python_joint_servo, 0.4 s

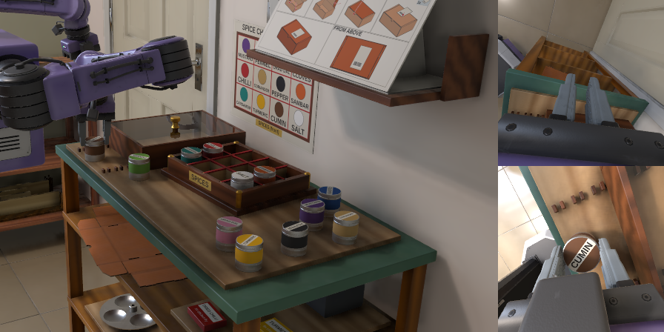R joints 99 7 77 104 -73 -71 47, 374 135 907, 10 29 -95, 95 -31 0, 49. L joints 155 74 28 113 -56 -95 -26, 479 395 1004, 19 7 -98, 98 8 20, 18. Torso joints 728. Base. Camera -349 -1414 1466, 59 73 -35, 79 -61 5
right.servo_j([1.734, 0.116, 1.339, 1.823, -1.270, -1.233, 0.817])
right.gripper.move(0.049)
left.servo_j([2.712, 1.285, 0.493, 1.966, -0.978, -1.652, -0.446])
left.gripper.move(0.018)
torso.move(0.728)
base.move(0.000, 0.000, 0.000)

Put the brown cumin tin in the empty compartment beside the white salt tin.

right.servo_j([1.778, 0.129, 1.367, 1.835, -1.209, -1.262, 0.819])
right.gripper.move(0.040)
left.servo_j([2.714, 1.287, 0.492, 1.968, -0.979, -1.654, -0.445])
